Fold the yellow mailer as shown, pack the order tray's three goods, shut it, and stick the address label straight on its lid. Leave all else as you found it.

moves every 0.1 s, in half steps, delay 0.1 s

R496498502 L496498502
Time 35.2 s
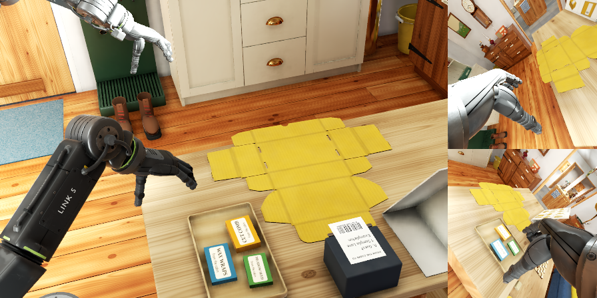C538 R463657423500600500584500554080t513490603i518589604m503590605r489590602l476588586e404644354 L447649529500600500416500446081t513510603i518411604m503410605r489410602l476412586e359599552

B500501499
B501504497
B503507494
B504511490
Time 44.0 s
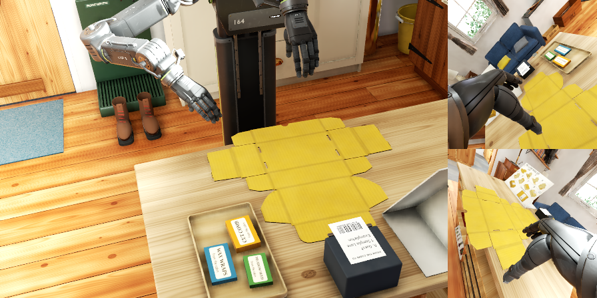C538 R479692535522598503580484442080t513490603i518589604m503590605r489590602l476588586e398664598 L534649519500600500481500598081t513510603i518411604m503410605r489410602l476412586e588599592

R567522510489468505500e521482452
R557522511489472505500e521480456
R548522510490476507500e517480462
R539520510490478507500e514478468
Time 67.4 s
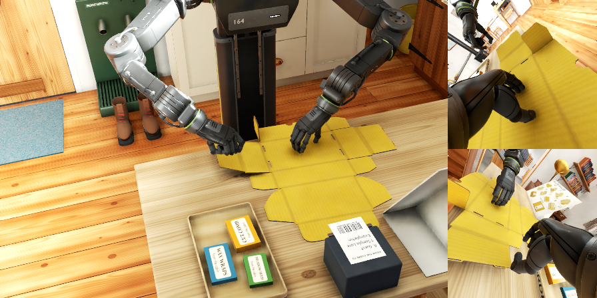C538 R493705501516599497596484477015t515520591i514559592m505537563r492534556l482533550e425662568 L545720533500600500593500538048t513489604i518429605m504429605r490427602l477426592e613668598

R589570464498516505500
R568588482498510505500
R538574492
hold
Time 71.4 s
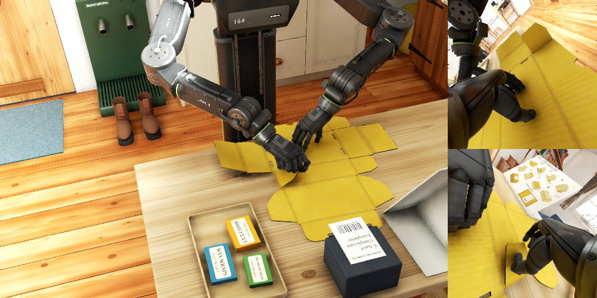C538 R530715500520597488584477451016t514519591i514559592m505537563r492534556l482533550e445664561 L546720534500600500593500538048t514488604i518428605m504429605r490427602l477426592e614668598

R439432494505462513500t500501500
R455428497509464516500
R474444500507474512500
R490468502
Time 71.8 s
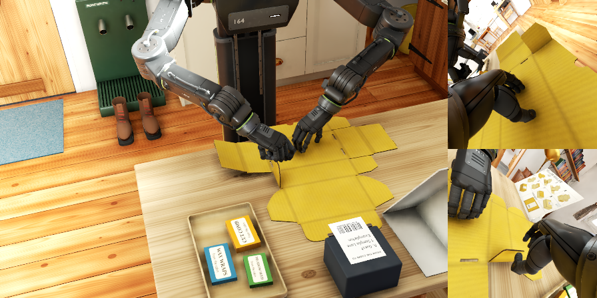C538 R522705499515599494592483466015t514520591i514559592m505537563r492534556l482533550e442661561 L546720534500600500593500538048t514488604i518428605m504429605r490427602l477426592e614668598

R498486501502494504500
hold
hold
hold
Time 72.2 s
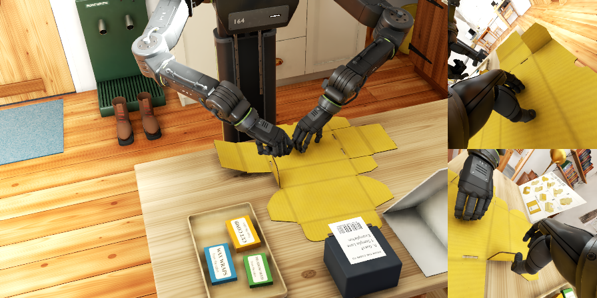C538 R521702499513599496594486469015t514520591i514559592m505537563r492534556l482533550e442658560 L546720534500600500593500538048t514488604i518428605m504429605r490427602l477426592e614668598

hold
hold
R500502500
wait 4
Rt500498503i500503504m500500503
Rt500490510i500512511m500502517r500498510l501499503
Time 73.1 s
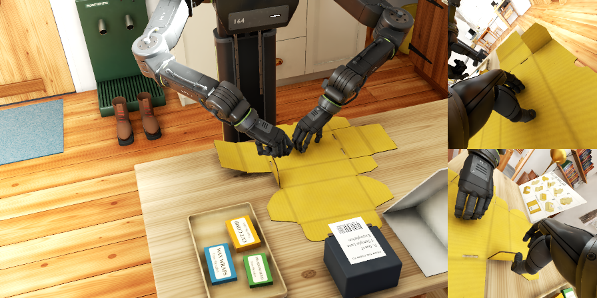C538 R521703499513599496594486469016t514519591i514560593m505536563r492534556l482533550e443658560 L546720534500600500593500538048t514488604i518428605m504429605r490427602l477426592e614668598

Rt500479513i501523512m499519535r498508532l501500521
Rt501475509i503524507m498546537r497534545l498520538
Rt499481502i504515501m499544522r496555533l493549532
Ri503506499m500533506r498542513l494552513
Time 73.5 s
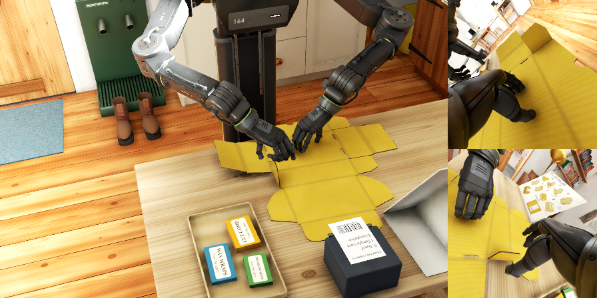C538 R521703499513599496594486469075t514494604i516588604m503575605r488564603l480553590e443658560 L546720534500600500593500538048t514488604i518428605m504429605r490427602l477426592e614668598

Rt498496499m500515500r501521500l497531498
Rr502510498l500511496
Rr501507499l500505497
Rt500502501i501500500r500502499l500501499
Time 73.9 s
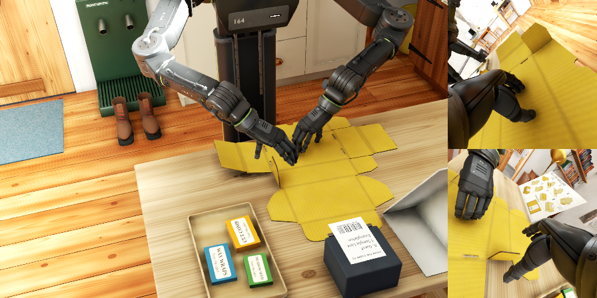C538 R521703499513599496594486469080t512490603i517587605m503589605r490589602l477585587e443658560 L546720534500600500593500538048t514488604i518428605m504429605r490427602l477426592e614668598

Rt500510501i500494500m500494500r500493500l500496502 L506488504
R501500502t500511501i500489500m500488500r500488500l500493504 L509446505
R507490527501494508500t500511501i500490500m500489500r500488500 L521412513497494503500
R514472568503482518500i500497500m500489500r500495500l500494503e493466494 L540398528497490508500t500502500i500499500
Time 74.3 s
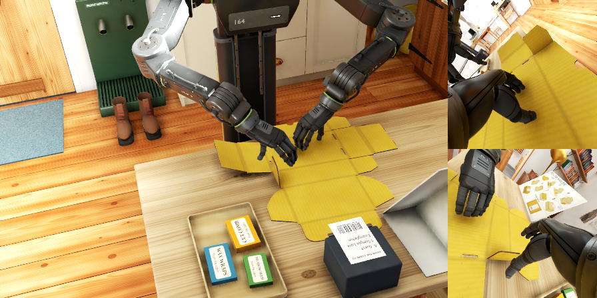C538 R521703499512599496595487470064t512500606i518576605m503579605r489578602l476580590e442658560 L547714534500600500592500538050t513492605i518429605m504429605r490427602l477426592e616665599

R530468605506474524500t500504499i500496500m500495500r500495500 L567420550494484511500t500502500
R544476623505472522500t500503498m500496500l500496501 L590448564492478517500
R556492626504472514500t500501500i500496500m500498500 L605470573491474519500
R566504624503472507500t501518499i500488499m500493499 L608480576491474519500e582480635
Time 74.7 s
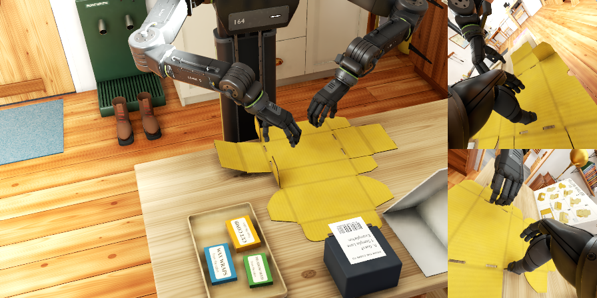C538 R527699518501600499599499484054t512506605i518572605m503573605r489573602l477575592e441653560 L560703543492600494587510549053t513493605i518428605m504429605r490427602l477426592e630661614

R554510601503478503500t500504500i500498500m500499500 L588486563494480516500e561476611
R533508562502486499500t501517497i500493499m500496499 L551492539
Rt500492499i500506500m500503500 L520496517500494504500
Rt500491500
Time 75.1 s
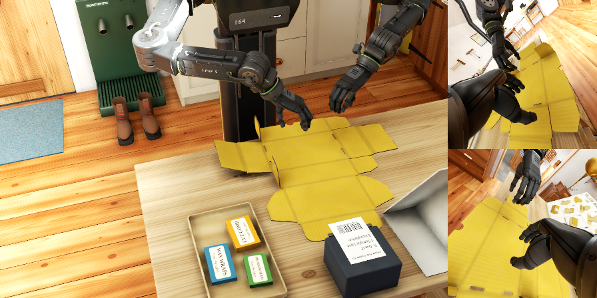C538 R534700530500600499600500494037t513518604i518566605m503569605r489573602l476574591e443654559 L571701550486598490581517556053t513493605i518428605m504429605r490427602l477426592e638658628

R499500503
hold
hold
hold
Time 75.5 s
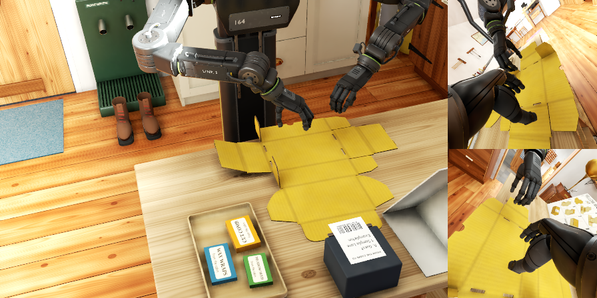C538 R534700530500600500600500495052t513507604i518572605m503572605r489573602l476574591e443654559 L572701550486598490581517556053t513493605i518428605m504429605r490427602l477426592e638658628

R497498503
hold
R497498503 L496500502
hold
hold
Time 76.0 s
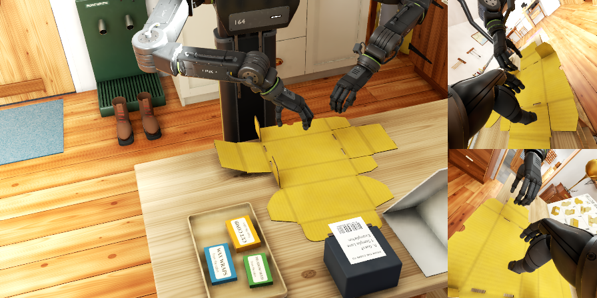C538 R534700531500600500600500495052t513507604i518572605m503572605r489573602l476574591e442654559 L571701550486598490581517556053t513493605i518428605m504429605r490427602l477426592e638658628

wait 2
Lt500502500i499497501m500505499r500502500
Lt500508500i498491500m500521490r500515495l501508501
Lt500513499i496487499m501530475r501534479l504527495
Lt500514499i496487498m501526465r502534463l506541476
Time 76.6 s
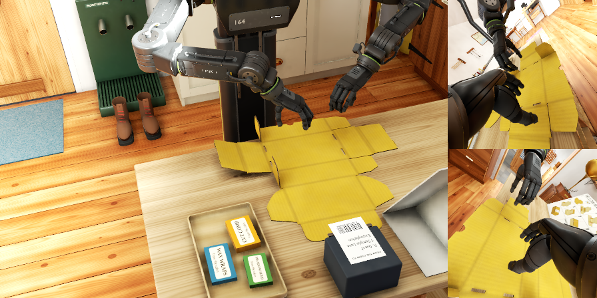C538 R534700531500600500600500495052t513507604i518572605m503572605r489573602l476574591e442654559 L571701550486598490581517556054t513501605i515419605m503450593r490446595l478438592e638658628

Lt500510498m502514473r502520462l504530461
Lt500505499r501505476l501512467
Lm500502494l500500485
Lm500500496l500500496
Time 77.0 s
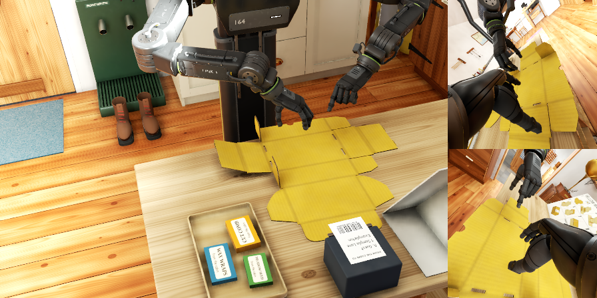C538 R534700531500600500600500495052t513507604i518572605m503572605r489573602l476574591e442654559 L571701550486598490581517556061t513510603i513411604m505464566r492466557l482468553e638658628

R499508503 L501502502t500492501i500503501m500499497r500500499l500499497
R502548506500498500500e509516501 L504512505t500489498i500508501r500500499
R506588508500494500500 L507522510499498498500t500486492i500511497
R506600508 L510530513501496497500t500487487i500511491
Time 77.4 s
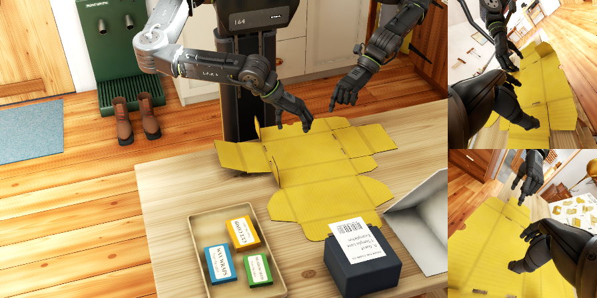C538 R535707531500600500600500496052t513507604i518572605m503572605r489573602l476575591e443656559 L572703551486599490581517556044t513498601i513420604m505463563r492466556l482467551e638658629

R504592509500496500500 L511532515t500490489i500511487
R502572506 L512534517501496497500t500490494i500510490
R500552504 L512534517501496497500t501490498i501510495
R499530503 L511534515t500495499i501510499
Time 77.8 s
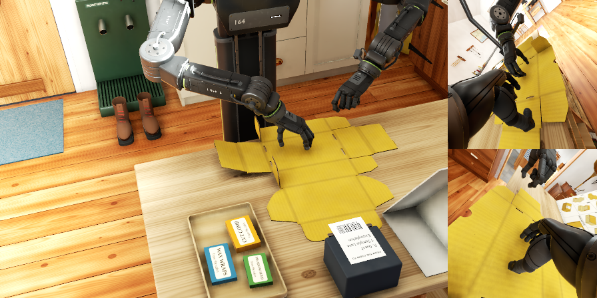C538 R536720532500600500600500498052t513507604i518572605m503572605r489573602l476574591e446663561 L574709553488599490580516558024t513485591i513434591m505463563r492466556l482467550e639659632

L511534515502496499500i501505500
L512534512502496499500i500503500
L512536512501496497500
L512536512501496497500t501498500i500501500
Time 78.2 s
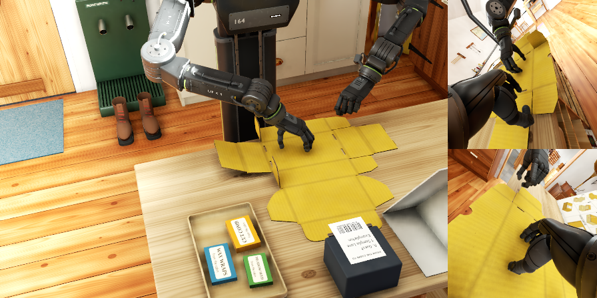C538 R536720532500600500600500497052t513506604i517572605m503572605r489573602l476574591e446663561 L576715556488599491578515560019t513483590i514440591m505463563r492466556l482467550e639660634

Rm500501501 L512532512i500503499
L508522509t501492498i502509497m500500498r500500498l501500498
Ri500501501 L503510503500498500500t500498500i500502500m500500499r500500499l501500499
Li499497501m500500501r500500501
